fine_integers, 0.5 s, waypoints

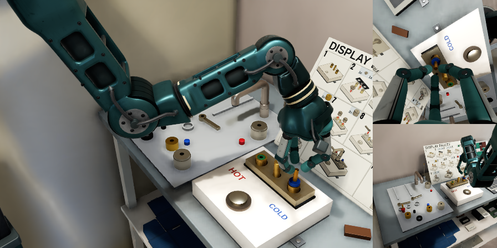R 434 -277 128, 1 1 -100, -36 93 0, 16, tips 0 -15 151, 15 9 152, -14 8 151. Base. Camera -131 -602 693, 52 61 -59, 74 -67 -4
43444,-27712,12816,-5704,30765,101,1581,0,-1535,15148,1515,875,15243,-1365,788,15131,0,0,0

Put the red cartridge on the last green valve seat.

47728,-9945,14043,-5702,30779,118,1909,0,-1811,15266,1587,886,15249,-1507,876,15179,-14,0,-2
